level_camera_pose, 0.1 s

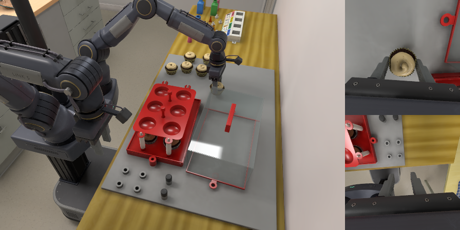R -185 537 405, 0 100 0, -26 0 -97, 36. L 207 738 888, 11 99 -5, -39 0 -92, 59. Base. Camera 800, 0 72 69, 100 0 0
R454634351500600500474500403036 L552685472511599495461500408059 B500500500

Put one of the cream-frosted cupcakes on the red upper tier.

L551673471511599495460500408059
